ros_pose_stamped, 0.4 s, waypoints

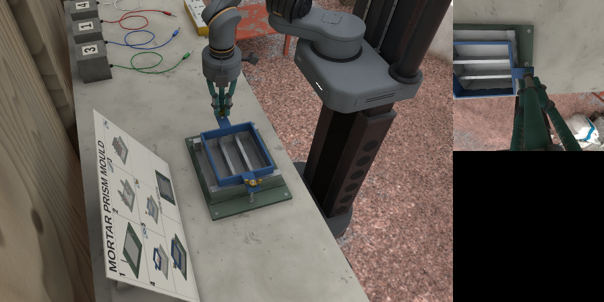R 421 37 120, -1 0 -100, 68 -73 0, 19. Base. Camera 670 805 894, -21 -61 -77, -95 31 1
pose: {position: {x: 0.4210, y: 0.0370, z: 0.1205}, orientation: {x: -0.931, y: -0.366, z: 0.005, w: 0.000}}
gripper: {position: 0.0188}
base: {forward: 0.0000, left: 0.0000, turn_left: 0.000}

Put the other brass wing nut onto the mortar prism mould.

pose: {position: {x: 0.4209, y: 0.0370, z: 0.1114}, orientation: {x: -0.951, y: -0.309, z: 0.004, w: 0.000}}
gripper: {position: 0.0000}
